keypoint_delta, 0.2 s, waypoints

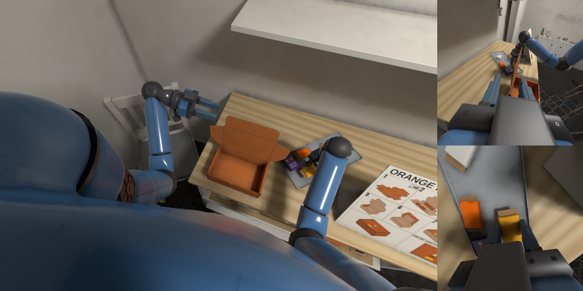R 415 718 284, 12 99 6, 41 0 -91, 43. L -16 493 419, 95 24 -18, -18 -2 -98, 40. Base. Camera 767, 0 87 49, 100 0 0

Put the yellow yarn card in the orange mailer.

R498471496505497503502500512 L500500500500500501500500501 B500500500
